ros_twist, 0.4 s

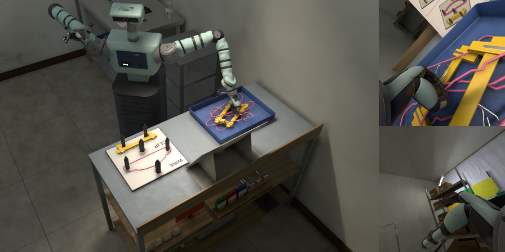R 406 -178 1411, 80 60 -6, 54 -67 51, 81, tips 13 -10 103, 18 89 104, 3 90 105. L 170 663 858, -5 -6 -100, -65 -76 8, 0, tips 15 -31 90, 16 -43 92, 6 -37 54. Base. Camera 1881 590 2349, -71 -9 -69, -14 99 2

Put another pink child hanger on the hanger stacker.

right_twist: {linear: {x: 0.000, y: 0.000, z: 0.000}, angular: {x: 0.00, y: 0.00, z: 0.00}}
right_gripper: {position: 0.081}
right_thumb: {thumb_x: 0.000, thumb_y: 0.000, thumb_z: 0.000}
right_index: {index_x: 0.000, index_y: 0.000, index_z: 0.000}
right_middle: {middle_x: 0.000, middle_y: 0.000, middle_z: 0.000}
left_twist: {linear: {x: 0.001, y: 0.002, z: 0.068}, angular: {x: 0.00, y: 0.00, z: 0.00}}
left_gripper: {position: 0.000}
left_thumb: {thumb_x: 0.000, thumb_y: 0.000, thumb_z: 0.000}
left_index: {index_x: 0.000, index_y: 0.000, index_z: 0.000}
left_middle: {middle_x: 0.000, middle_y: 0.000, middle_z: 0.000}
cmd_vel: {linear: {x: 0.000, y: 0.000}, angular: {z: 0.000}}
